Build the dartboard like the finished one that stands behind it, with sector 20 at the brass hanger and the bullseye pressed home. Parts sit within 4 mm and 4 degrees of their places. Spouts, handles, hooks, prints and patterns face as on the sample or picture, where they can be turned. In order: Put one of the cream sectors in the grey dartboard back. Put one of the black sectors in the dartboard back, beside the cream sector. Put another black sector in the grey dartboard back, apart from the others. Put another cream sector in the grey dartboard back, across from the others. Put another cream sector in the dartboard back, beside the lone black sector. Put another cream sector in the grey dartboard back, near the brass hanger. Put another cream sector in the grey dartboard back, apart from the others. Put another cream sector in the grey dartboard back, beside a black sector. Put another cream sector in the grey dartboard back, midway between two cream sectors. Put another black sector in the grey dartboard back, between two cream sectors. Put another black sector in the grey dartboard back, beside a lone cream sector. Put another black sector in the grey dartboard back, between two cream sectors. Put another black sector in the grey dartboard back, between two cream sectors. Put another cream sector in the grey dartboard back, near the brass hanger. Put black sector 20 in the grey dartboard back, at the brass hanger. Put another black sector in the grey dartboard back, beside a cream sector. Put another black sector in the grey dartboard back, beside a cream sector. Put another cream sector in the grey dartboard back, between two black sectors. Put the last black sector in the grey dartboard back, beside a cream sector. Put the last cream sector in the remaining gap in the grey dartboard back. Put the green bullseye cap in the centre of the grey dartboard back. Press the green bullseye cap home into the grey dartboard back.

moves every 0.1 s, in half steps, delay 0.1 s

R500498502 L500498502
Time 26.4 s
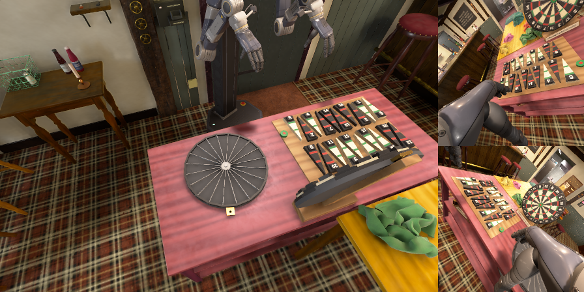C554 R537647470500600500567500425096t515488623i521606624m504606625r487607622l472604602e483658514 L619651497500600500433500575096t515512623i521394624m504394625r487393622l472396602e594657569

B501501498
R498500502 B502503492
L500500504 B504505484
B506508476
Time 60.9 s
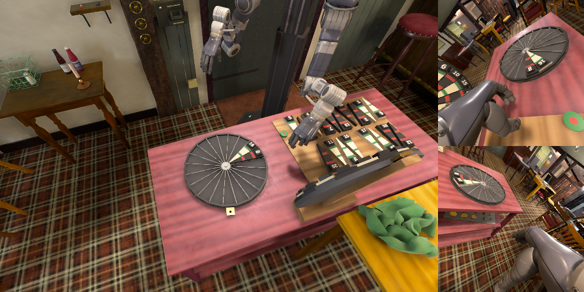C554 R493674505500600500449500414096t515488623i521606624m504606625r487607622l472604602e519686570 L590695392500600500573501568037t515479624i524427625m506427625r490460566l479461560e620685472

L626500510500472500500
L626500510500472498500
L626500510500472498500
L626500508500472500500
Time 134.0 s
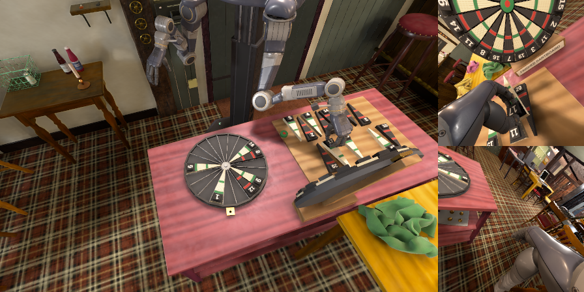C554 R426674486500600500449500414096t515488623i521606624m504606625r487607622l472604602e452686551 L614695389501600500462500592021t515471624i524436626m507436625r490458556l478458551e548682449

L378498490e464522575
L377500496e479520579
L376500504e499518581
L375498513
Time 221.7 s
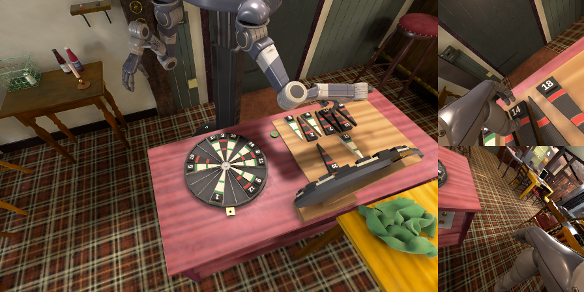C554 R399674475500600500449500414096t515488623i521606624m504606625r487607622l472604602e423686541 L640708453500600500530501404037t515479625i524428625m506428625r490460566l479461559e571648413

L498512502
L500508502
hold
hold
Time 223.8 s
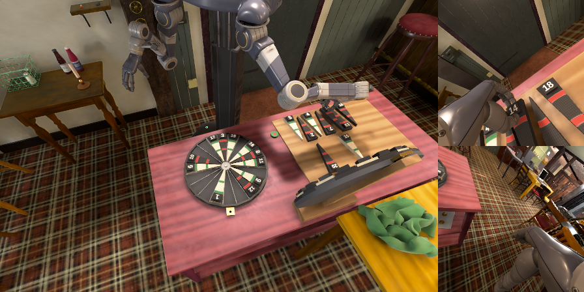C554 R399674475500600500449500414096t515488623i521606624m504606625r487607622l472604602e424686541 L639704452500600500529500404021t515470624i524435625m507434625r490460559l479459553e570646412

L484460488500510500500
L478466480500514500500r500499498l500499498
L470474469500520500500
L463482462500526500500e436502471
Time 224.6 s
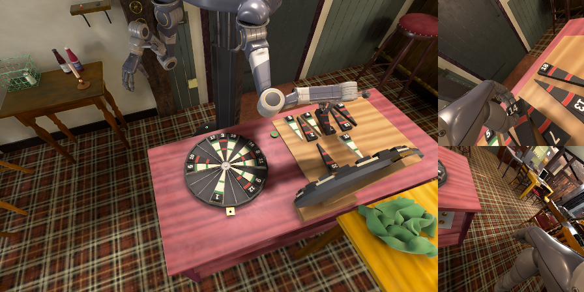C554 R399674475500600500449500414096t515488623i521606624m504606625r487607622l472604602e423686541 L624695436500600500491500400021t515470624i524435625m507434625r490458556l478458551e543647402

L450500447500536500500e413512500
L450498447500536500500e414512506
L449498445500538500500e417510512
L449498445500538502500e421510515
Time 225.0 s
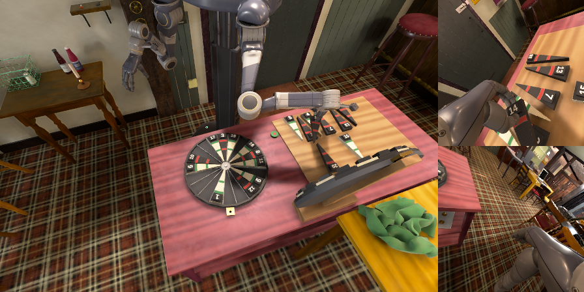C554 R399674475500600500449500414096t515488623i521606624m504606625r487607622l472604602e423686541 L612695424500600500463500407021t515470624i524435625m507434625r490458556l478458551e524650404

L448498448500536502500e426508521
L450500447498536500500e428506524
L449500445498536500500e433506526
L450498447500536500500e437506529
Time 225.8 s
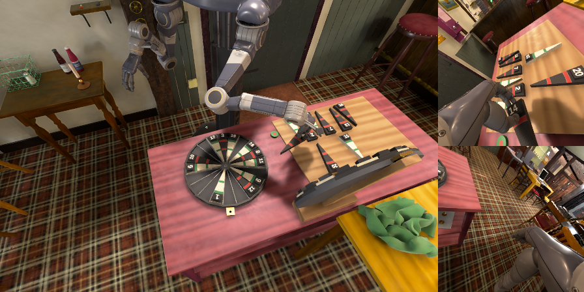C554 R399674475500600500449500414096t515488623i521606624m504606625r487607622l472604602e424686541 L589695399500600500418500442021t515470624i524435625m507434625r490458556l478458551e496653416

L449498445498536500500e459502531
L449498445500536500500e465502530
L449498445500538500500e469500528
L450500447498538500500
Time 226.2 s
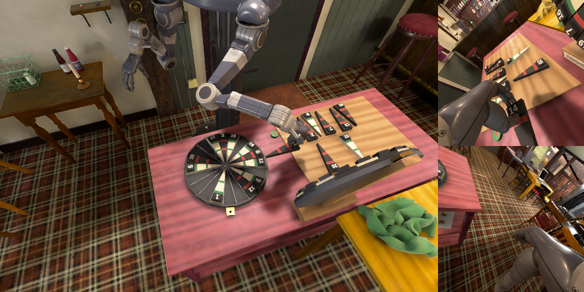C554 R398674475500600500449500414096t515488623i521606624m504606625r487607622l472604602e423686541 L577694386500600500405500468021t515470624i524435625m507434625r490458556l478458551e488653423

L451500445498536500500
L451500445500536500500
L449502445500538500500e482498518
L452502447500538500500
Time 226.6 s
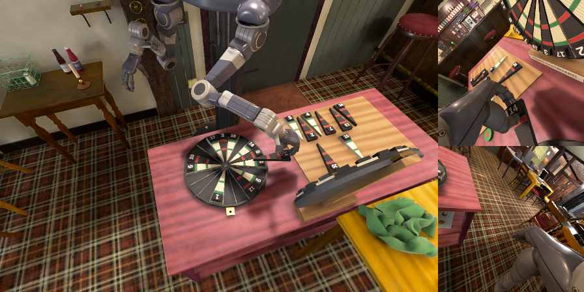C554 R398674475500600500449500414096t515488623i521606624m504606625r487607622l472604602e423686541 L567695375500600500400500493021t515470624i524435625m507434625r490458556l478458551e485654428

L456508453498532498500
L461514460498528498500
L470516469500522496500
L477518476500516496500
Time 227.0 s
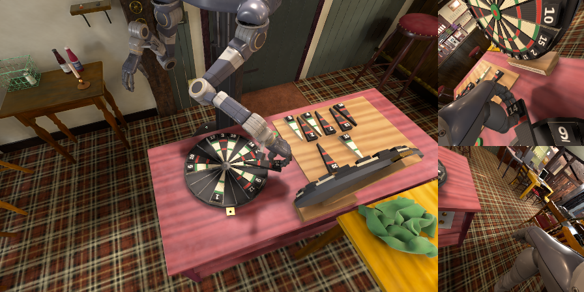C554 R398674475500600500449500414096t515488623i521606624m504606625r487607622l472604602e423686541 L557698364503600500402503519021t515470624i524435625m507434625r490458556l478458551e482656433

L484516486498512496500
L491512491498508498500
L498506496
L502502500500500500500
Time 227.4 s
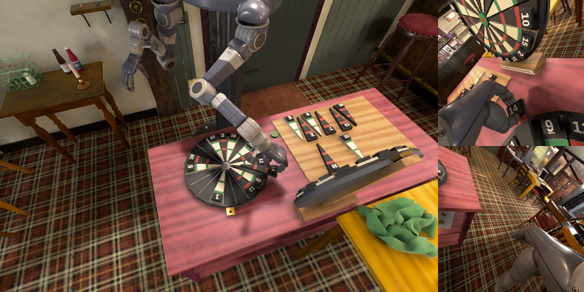C554 R398674475500600500449500414096t515488623i521606624m504606625r487607622l472604602e423686541 L554701362504600498403505525021t515470624i524435625m507434625r490458556l478458551e482658435

hold
hold
L500498502
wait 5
L502500502
L504500502
hold
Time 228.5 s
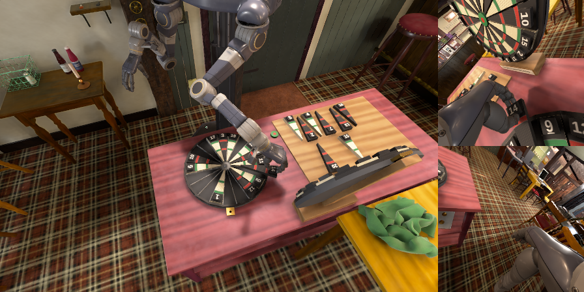C554 R398674475500600500449500414096t515488623i521606624m504606625r487607622l472604602e423686541 L554701362504600498403505525021t515470624i524435625m507434625r490458556l478458551e482658435

Lt502478493i499511497m499511496r500499500
hold
L500500502
L500506502500500498500
L498512504502502496500e499504508
L498516504
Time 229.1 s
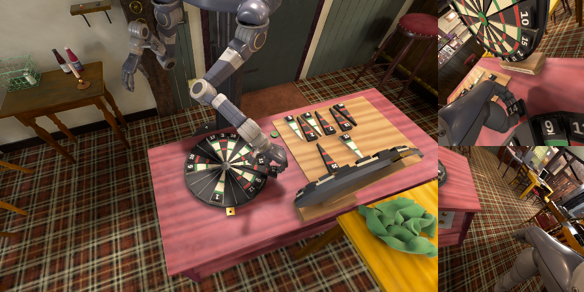C554 R398674475500600500449500414096t515488623i521606624m504606625r487607622l472604602e423686541 L554702362506600499403506525021t515470624i524435625m506435625r490457556l478458551e483659435

L496520502
L488518503
L481512506
L475506509
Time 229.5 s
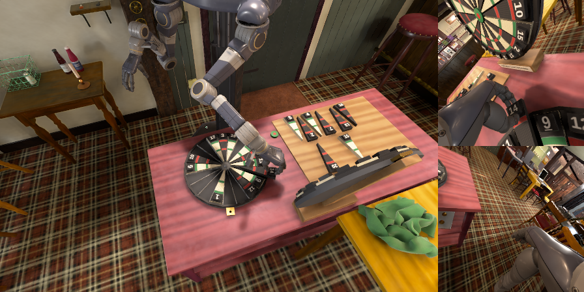C554 R399674475500600500449500414096t515488623i521606624m504606625r487607622l472604602e423686541 L552706362506600499404506526021t515470624i524435625m506435625r490457556l478458551e482660438

L471502509
L471500509
L475500507
L481500506
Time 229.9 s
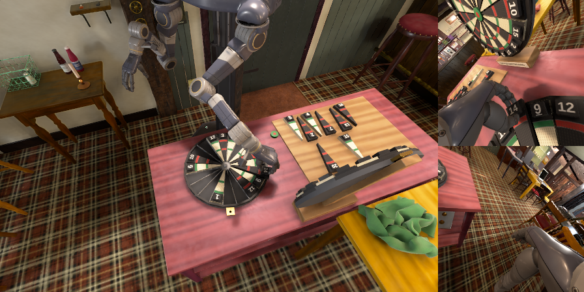C554 R398674475500600500449500414096t515488623i521606624m504606625r487607622l472604602e423686541 L546707364506600499404507526021t515470624i524435625m506435625r490457556l478458551e481661442

L487500506
L494502503500500504500
L500506502501500506500
L504508500501500506500e499490488
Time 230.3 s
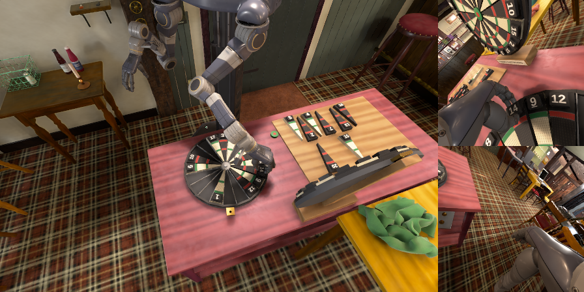C554 R398674475500600500449500414096t515488623i521606624m504606625r487607622l472604602e423686541 L543707365505600499403505525021t515470624i524435625m506435625r490457556l478458551e480661443

L506508499503500506500
L504506502503500506500
L504504502
hold
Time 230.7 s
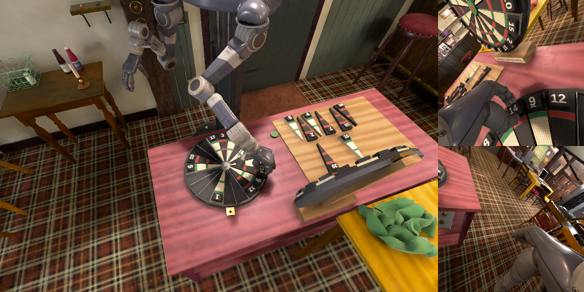C554 R398674475500600500449500414096t515488623i521606624m504606625r487607622l472604602e424686541 L544709365501600501403501525021t516470624i524435625m506435625r490457556l478458551e480659441

hold
L500500502
hold
Lt502483495i499508498m499508497
Lt500494499i500503499m500503499
L502498502t500501500i500499500m500499500
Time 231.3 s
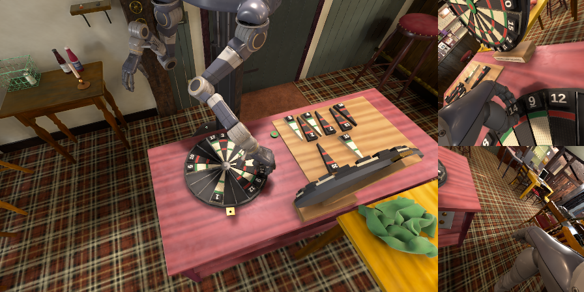C554 R398674475500600500449500414096t515488623i521606624m504606625r487607622l472604602e424686541 L544709365501600501403501525021t516470624i524435625m506435625r490457556l478458551e480659441

L502496502t500502500i500498500m500498500
L500494502t500503500i500497500m500497500
L500492500t500504500i500496500m500496500
L502486500t500506500i500495500m500495500r500501502l500501504
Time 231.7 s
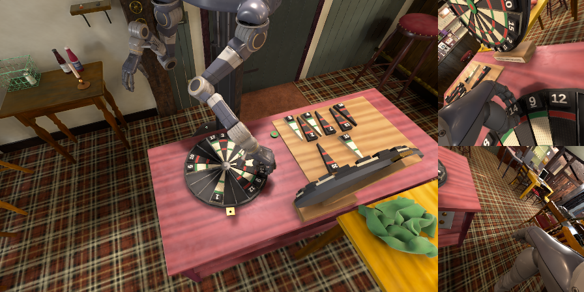C554 R398674475500600500449500414096t515488623i521606624m504606625r487607622l472604602e424686541 L544708365501600501403501525027t515473625i524432625m506432625r490457556l478458551e480659441

L502478502i499497500m500497500r500502506l500501503
L502470502r500501504l501502506
L506462501498502502500r500501503l500501503
L517458504498504502500r500500502l500500503
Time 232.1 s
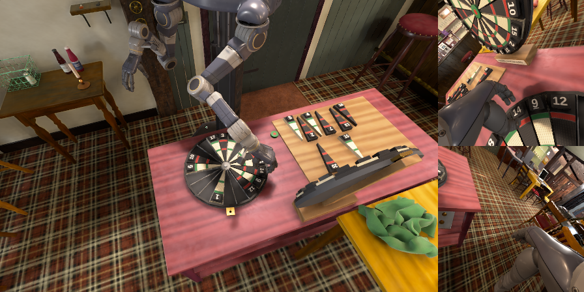C554 R398674475500600500449500414096t515488623i521606624m504606625r487607622l472604602e424686541 L544704365501600501403501526036t515478625i524428625m506428625r490459561l478460555e479658440

L531462506500508500500l500500502
L545470507500512500500r500500502e502488480
L561482509500516500500r500500502
L574490514500520500500r500500502l501500501
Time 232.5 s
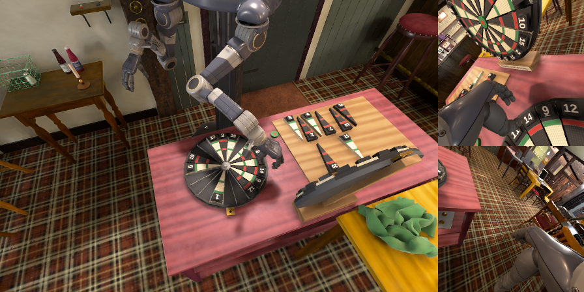C554 R398674475500600500449500414096t515488623i521606624m504606625r487607622l472604602e423686541 L552696366500600500406500533036t515479625i523428625m506428625r490459563l478460558e480655435

L589494518498526500500r500500502
L599498523498528500500l501500501
L604500528500530500500
L603500534500532500500r500501501
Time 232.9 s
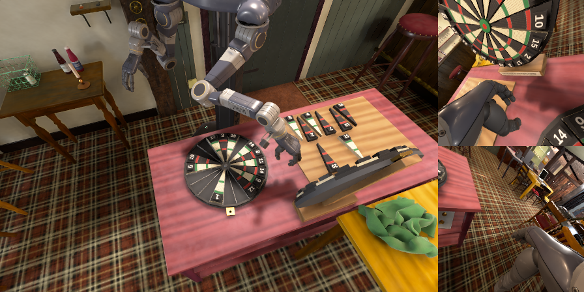C554 R398674475500600500449500414096t515488623i521606624m504606625r487607622l472604602e423686541 L572695369500600500414500551036t515479625i523428625m506428625r490459565l479460559e489658426

L597498541500532498500
L594498545500530498500e580518460
L591500554500530500500e586514464
L588500560500530500500e595514471
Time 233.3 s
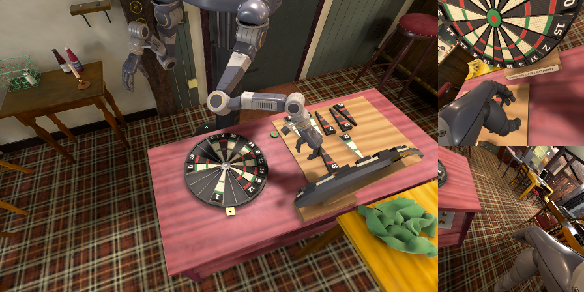C554 R399674475500600500449500414096t515488623i521606624m504606625r487607622l472604602e424686541 L594695378500600500428500569036t515479625i523428625m506428625r490460566l479460559e508662416

L584500565500528500500e598514477
L579498569498528500500e603510482
L575498576498528498500e606506490
L574500580500526498500e607502500
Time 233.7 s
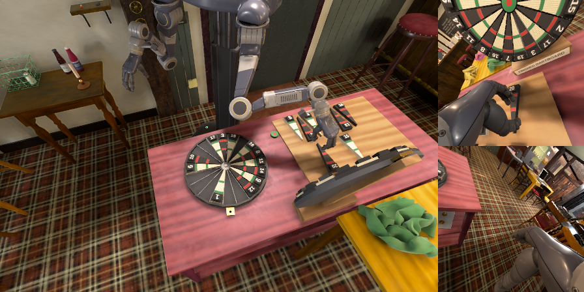C554 R399674475500600500449500414096t515488623i521606624m504606625r487607622l472604602e423686541 L612695393500600500445500584036t515479625i523428625m506428625r490460566l479460559e531664412

L570502580500526500500e608498510
L566506581500526500500e607496518
L559514576500522500500e593498523
L550522567500518500500e576500529
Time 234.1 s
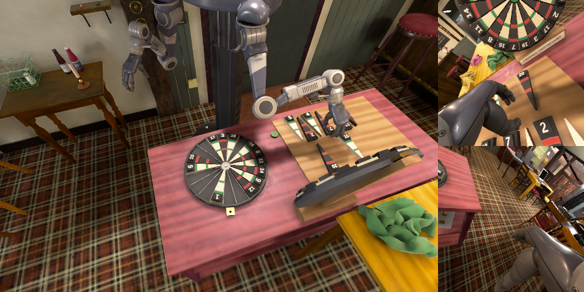C554 R399674475500600500449500414096t515488623i521606624m504606625r487607622l472604602e423686541 L627696410500600500463500593036t515479625i523428625m506428625r490460566l479460559e554663415

L538526554500514498500e556502528
L529528541500512498500
L519524528500508500500
L510518517
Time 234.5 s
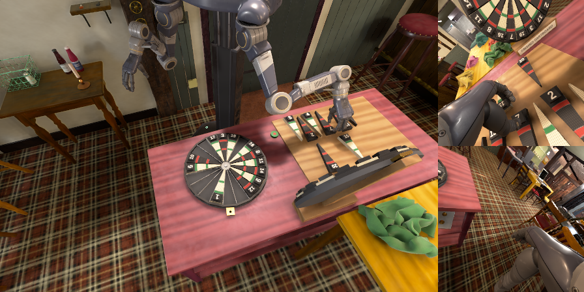C554 R399674475500600500449500414096t515488623i521606624m504606625r487607622l472604602e423686541 L636702420500600500473500596036t515479625i523428625m506428625r490460566l479460559e564664421

L505512509
hold
L500500502500502500500
L498498502
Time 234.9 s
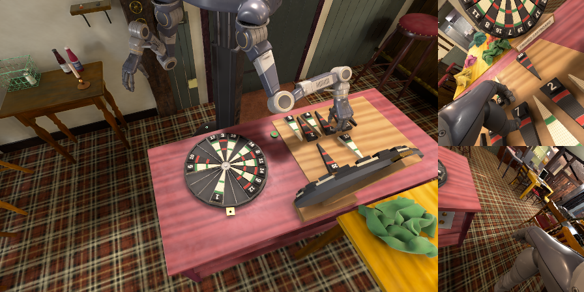C554 R399674475500600500449500414096t515488623i521606624m504606625r487607622l472604602e423686541 L637704422500600500474500597036t515479625i523428625m506428625r490460566l479460559e565664422

hold
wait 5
L498498502
hold
hold
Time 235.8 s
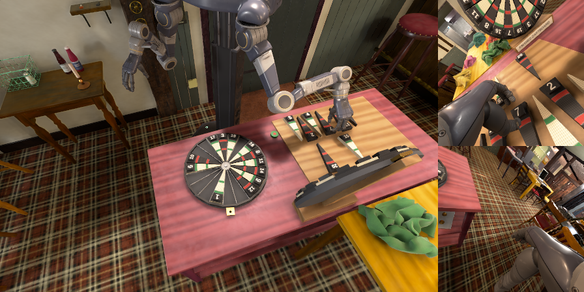C554 R399674475500600500449500414096t515488623i521606624m504606625r487607622l472604602e423686541 L636704422500600500475500597036t515479625i523428625m506428625r490460566l479460559e565664422

hold
L500506502
L500514502
L498518502
L498518502
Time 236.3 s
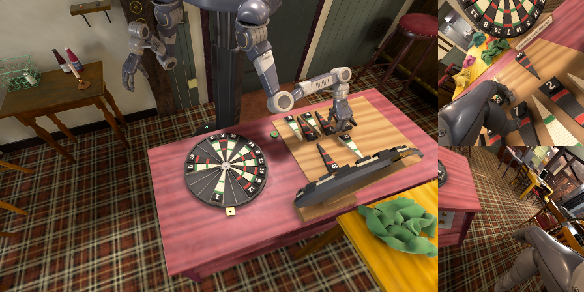C554 R399674475500600500449500414096t515488623i521606624m504606625r487607622l472604602e423686541 L636706422500600500475500597036t515479625i523428625m506428625r490460566l479460559e564665423

L500516502
L500512502
L500508502
L500504502
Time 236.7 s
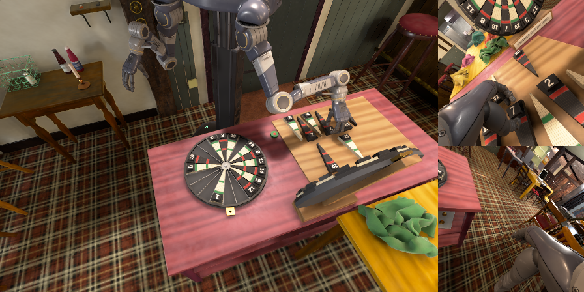C554 R399674475500600500449500414096t515488623i521606624m504606625r487607622l472604602e423686541 L636710422500600500475500597036t515479625i523428625m506428625r490460566l479460559e563666423

hold
hold
Lt500494500i500504500m500505500
hold
Li500504500m500505500
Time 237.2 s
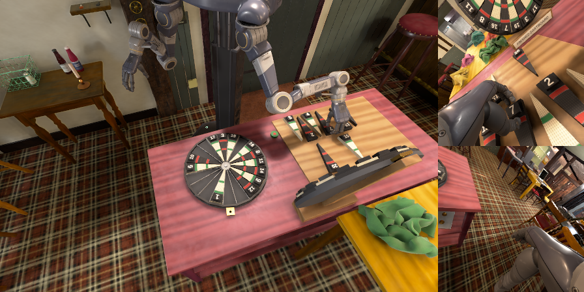C554 R399674475500600500449500414096t515488623i521606624m504606625r487607622l472604602e423686541 L636710422500600500475500597030t515475625i523431625m506431625r490460566l479460559e563667423

Lt500495500i500505500m500499500
Lt500495500m500499500
Lt499495500i501500500
Lt500498500i500501500m500501500
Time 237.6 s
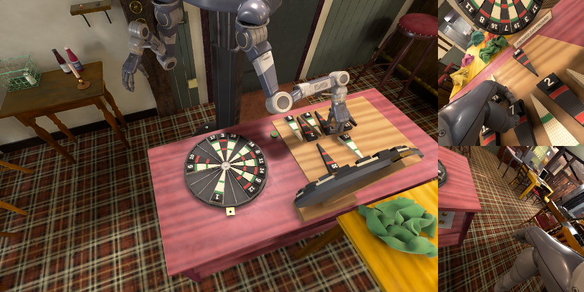C554 R399674475500600500449500414096t515488623i521606624m504606625r487607622l472604602e423686541 L636710422500600500475500597025t515472625i524433626m506431625r490460566l479460559e563666423

Lt500491497i499506498m500505498r500500499l500500499
Lt502483494i498511497m500509497r500500497l500500497
Lt502478492i498513496m499511496
L498496502r500500497
L498490502r500500497l501499498
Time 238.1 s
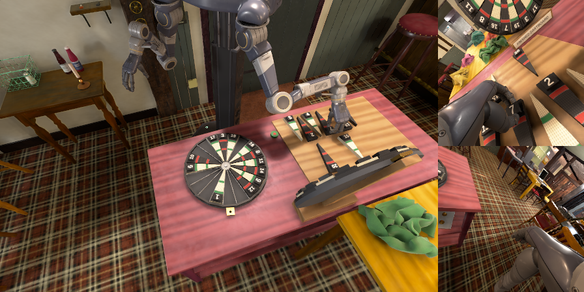C554 R399674475500600500449500414096t515488623i521606624m504606625r487607622l472604602e423686541 L636710422500600500475500597021t515469624i523434625m506433625r490460563l479460557e563667423

L500482502m500509497l501499498
L500472502i499513497r500500497l501499498
L498464498500498500500r500499497l500500498
L495458495500494500500e496484482
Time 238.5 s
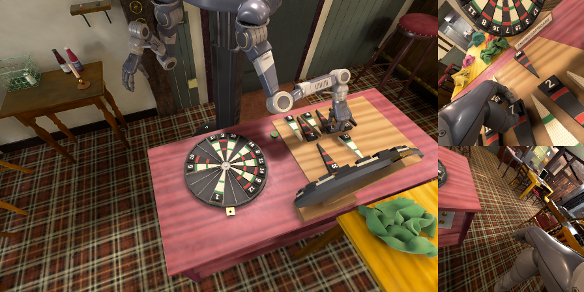C554 R399674475500600500449500414096t515488623i521606624m504606625r487607622l472604602e423686541 L636706422500600500474500597021t515470624i524434625m506434625r490460560l479459554e564665422

L488458485500490500500i498512496r500499497l500500498e485484476
L481462474500482500500
L471470461500474500500
L464478450500468500500r500499499l500499499
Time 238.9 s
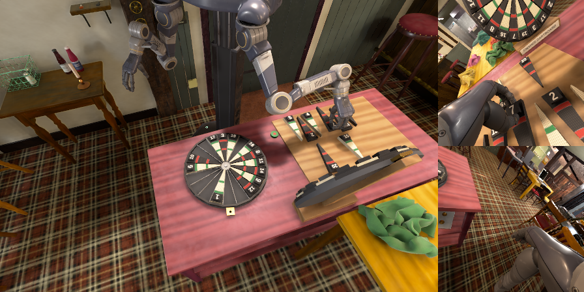C554 R399674475500600500449500414096t515488623i521606624m504606625r487607622l472604602e423686541 L634698418500600500466500594021t515470624i524434625m506434625r490459557l479459552e560663418

L457486441500460500500e408500470
L448492432500454500500e388498475
L442496430500450500500t503479493r499499499e379496484
L438498437500448500500e381494496
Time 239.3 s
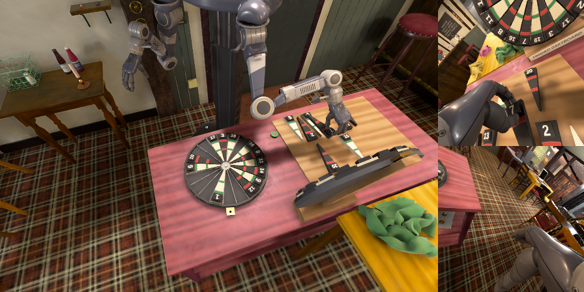C554 R399674475500600500449500414096t515488623i521606624m504606625r487607622l472604602e423686541 L623695403500600500436500577021t515470624i523434625m506434625r490458556l478458551e533663412

L437498443500448500500e385486501
L436498451500448500500
L431498460500448502500
L428498470500448502500
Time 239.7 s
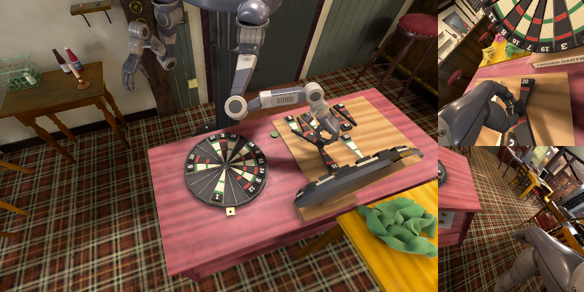C554 R399674475500600500449500414096t515488623i521606624m504606625r487607622l472604602e423686541 L610695392500600500413500550021t515470624i523434625m506434625r490458556l478458551e514660412

L425498481500448500500
L420500491500448500500
L418498502500448500500e429476534
L415500514500448500500e438480537
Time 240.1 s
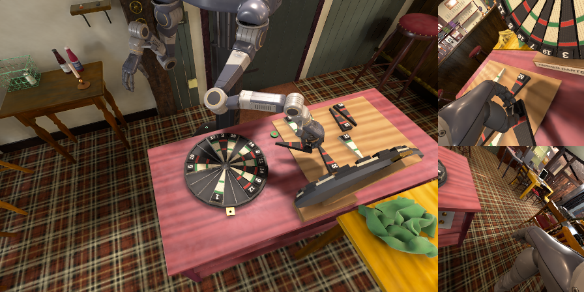C554 R399674475500600500449500414096t515488623i521606624m504606625r487607622l472604602e423686541 L593695387500600500401500513021t515470624i523434625m506434625r490458556l478458551e495655418

L412500524500448502500e445486543
L409500535500446502500e449488546
L404500543500446502500e451486548
L402500554502448502500e453484550
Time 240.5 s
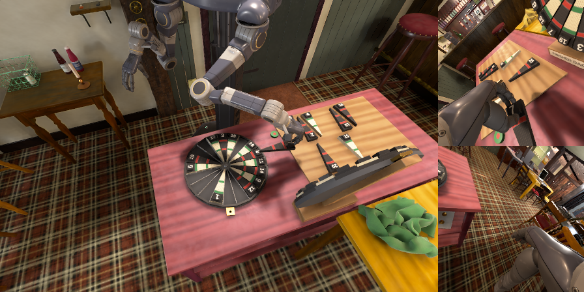C554 R398674475500600500449500414096t515488623i521606624m504606625r487607622l472604602e424686541 L573694391501600499404501473021t515470624i523434625m506434625r490458556l478458551e482651429

L400502560502448502500e456482553
L399504566500446504500e460480555
L405508565502450502500e464480553
L416514560504458502500e471482548
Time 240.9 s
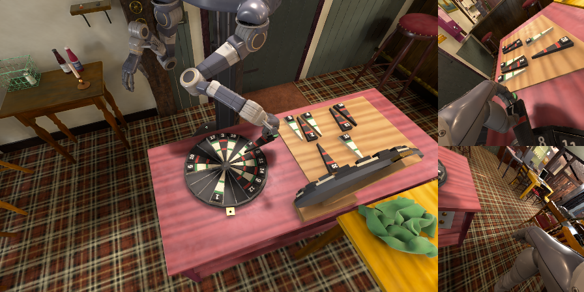C554 R398674475500600500449500414096t515488623i521606624m504606625r487607622l472604602e424686541 L551695404501600499422500438021t515470624i523434625m506434625r490458556l478458551e472648442

L431516550504464502500e480488539
L446518538504472500500e489492527
L463520526504480500500e492494517
L478516517504488502500
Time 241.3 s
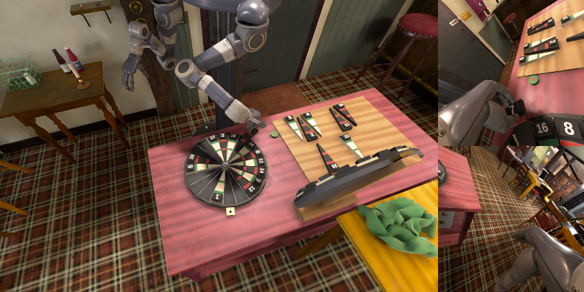C554 R398674475500600500449500414096t515488623i521606624m504606625r487607622l472604602e423686541 L536698415503600502441503419021t515470624i523434625m506434625r490458556l478458551e467645452

L487510510504494502500
L495506505502496502500
hold
L502500502
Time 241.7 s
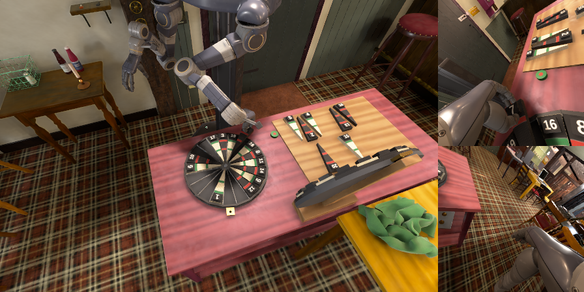C554 R398674475500600500449500414096t515488623i521606624m504606625r487607622l472604602e423686541 L532701418503600504447505416021t515470624i523434625m506434625r490458556l478458551e466645453

hold
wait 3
L504500500
hold
hold
